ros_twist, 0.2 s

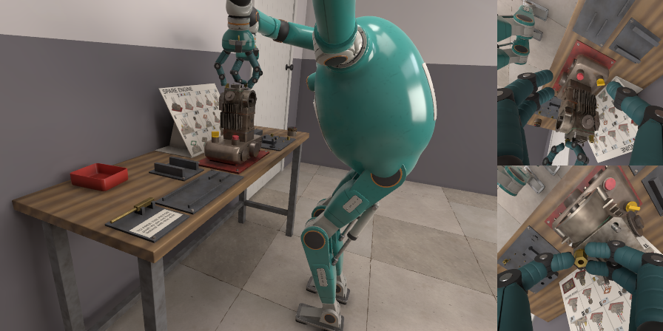R 409 83 976, 0 0 -100, 64 77 0, 11, tips 0 -15 130, 12 13 130, -12 14 131. L 327 326 1003, 11 -24 -97, 91 42 0, 63, tips 0 41 145, 12 -39 147, -12 -39 147. Base. Camera -89 1158 1063, 38 -86 -33, -91 -42 4

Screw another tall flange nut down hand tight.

right_twist: {linear: {x: -0.002, y: -0.016, z: 0.003}, angular: {x: 0.00, y: 0.00, z: 2.26}}
right_gripper: {position: 0.011}
right_thumb: {thumb_x: 0.000, thumb_y: 0.000, thumb_z: 0.000}
right_index: {index_x: 0.000, index_y: 0.000, index_z: 0.000}
right_middle: {middle_x: 0.000, middle_y: 0.000, middle_z: 0.000}
left_twist: {linear: {x: 0.000, y: 0.000, z: 0.000}, angular: {x: 0.00, y: 0.00, z: 0.00}}
left_gripper: {position: 0.063}
left_thumb: {thumb_x: 0.000, thumb_y: 0.000, thumb_z: 0.000}
left_index: {index_x: 0.000, index_y: 0.000, index_z: 0.000}
left_middle: {middle_x: 0.000, middle_y: 0.000, middle_z: 0.000}
cmd_vel: {linear: {x: 0.000, y: 0.000}, angular: {z: 0.00}}
